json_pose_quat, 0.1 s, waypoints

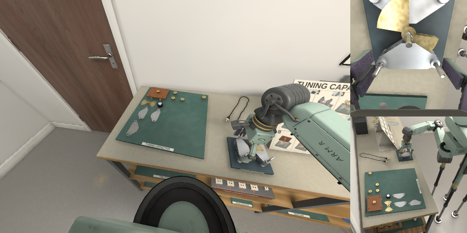R 501 -223 62, 0 0 -100, -100 3 0, 108. Base. Camera 234 12 494, 67 10 -74, 15 -99 0
{"arm": {"position": [0.501, -0.223, 0.062], "rotation": [0.000, 0.698, -0.716, -0.001], "gripper": 0.108}, "base": [0.000, 0.000, 0.000]}

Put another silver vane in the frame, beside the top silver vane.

{"arm": {"position": [0.504, -0.214, 0.121], "rotation": [0.000, 0.699, -0.715, -0.001]}}
